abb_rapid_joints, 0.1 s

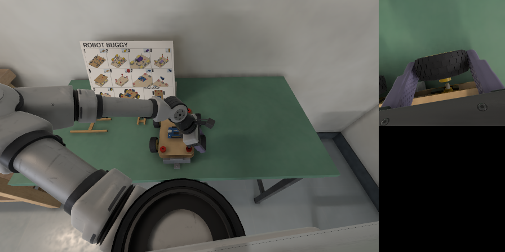R joints -60 109 112 136 75 39 -145, 562 -100 64, -4 -42 -91, -99 11 -1, 63. Torso joints 653. Base. Head -7 54. Camera 242 -9 635, 58 -7 -81, -13 -99 0
MoveAbsJ [-60.4,109.3,111.6,135.6,75.5,39.2,-145.2], vmax, fine, tool0;
g_MoveTo 63.5;
Set_torso [653.1];
Set_base [0.0,0.0,0.0];
Set_head [-7.4,54.3];

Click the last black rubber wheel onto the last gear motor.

MoveAbsJ [-60.5,109.0,112.8,135.5,76.6,38.5,-145.6], vmax, fine, tool0;
g_MoveTo 53.6;
Set_base [0.0,0.1,0.0];
